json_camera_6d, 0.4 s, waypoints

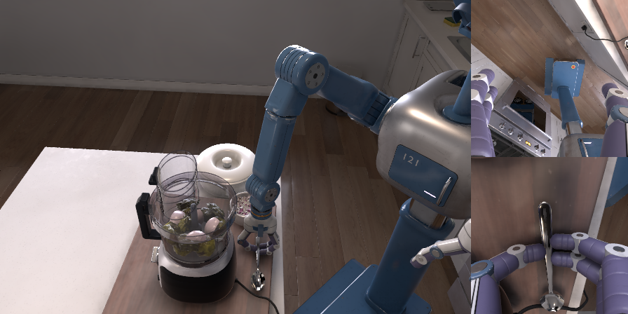R 68 279 1139, -1 84 54, 100 4 -3, 4, tips 0 -13 129, 12 9 130, -12 9 131. L 341 201 569, -1 76 65, -66 -49 57, 126, tips 0 75 145, 12 -74 147, -12 -74 147. Camera 988, 1 -76 -65
{"right": {"position": [0.068, 0.279, 1.139], "rotation": [0.050, -0.541, 0.840, 0.999, 0.038, -0.035], "gripper": 0.004, "thumb": [0.000, -0.013, 0.129], "index": [0.012, 0.009, 0.130], "middle": [-0.012, 0.009, 0.131]}, "left": {"position": [0.341, 0.201, 0.569], "rotation": [-0.755, 0.419, -0.504, -0.656, -0.493, 0.571], "gripper": 0.126, "thumb": [0.000, 0.075, 0.145], "index": [0.012, -0.074, 0.147], "middle": [-0.012, -0.074, 0.147]}}

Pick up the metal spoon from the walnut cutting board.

{"right": {"position": [0.068, 0.269, 1.130], "rotation": [0.049, -0.541, 0.840, 0.999, 0.037, -0.035], "gripper": 0.000, "thumb": [0.000, -0.010, 0.128], "index": [0.012, 0.007, 0.129], "middle": [-0.012, 0.007, 0.129]}, "left": {"position": [0.341, 0.201, 0.569], "rotation": [-0.755, 0.418, -0.505, -0.656, -0.493, 0.572], "gripper": 0.126, "thumb": [0.000, 0.075, 0.145], "index": [0.012, -0.074, 0.147], "middle": [-0.012, -0.074, 0.147]}}
